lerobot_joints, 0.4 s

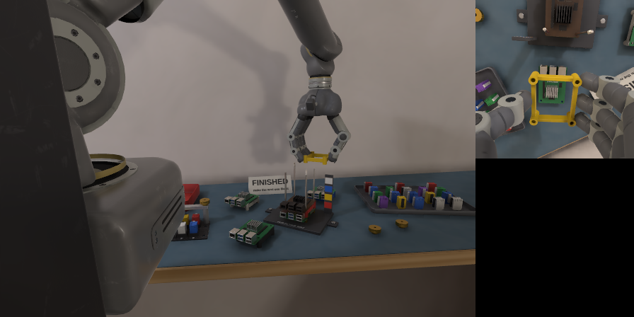R joints 39 39 1 86 -19 65 -116, 539 -382 148, -2 1 -100, 50 87 0, 55, tips 0 -41 175, 30 39 178, 0 37 178, -30 39 178. Torso joints 758. Base. Camera -194 -197 310, 97 5 -23, 5 -100 -4
{"j1.pos": 39.0, "j2.pos": 38.8, "j3.pos": 0.7, "j4.pos": 86.3, "j5.pos": -18.6, "j6.pos": 65.5, "j7.pos": -115.8, "grip.pos": 36, "thumb_x.pos": 0.0, "thumb_y.pos": -40.6, "thumb_z.pos": 175.5, "index_x.pos": 30.3, "index_y.pos": 39.2, "index_z.pos": 178.1, "middle_x.pos": 0.0, "middle_y.pos": 37.5, "middle_z.pos": 177.9, "ring_x.pos": -30.3, "ring_y.pos": 39.1, "ring_z.pos": 177.7, "t1.pos": 758.2, "forward.pos": 0.0, "left.pos": 0.0, "turn_left.pos": 0.0}

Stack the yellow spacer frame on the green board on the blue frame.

{"j1.pos": 39.0, "j2.pos": 50.2, "j3.pos": 1.1, "j4.pos": 79.3, "j5.pos": -17.1, "j6.pos": 59.3, "j7.pos": -113.4, "grip.pos": 26, "thumb_x.pos": 0.0, "thumb_y.pos": -31.0, "thumb_z.pos": 173.7, "index_x.pos": 30.3, "index_y.pos": 33.0, "index_z.pos": 177.3, "middle_x.pos": 0.0, "middle_y.pos": 33.5, "middle_z.pos": 176.8, "ring_x.pos": -30.3, "ring_y.pos": 32.9, "ring_z.pos": 176.8, "t1.pos": 758.3, "forward.pos": -0.1, "left.pos": 0.0, "turn_left.pos": 0.0}
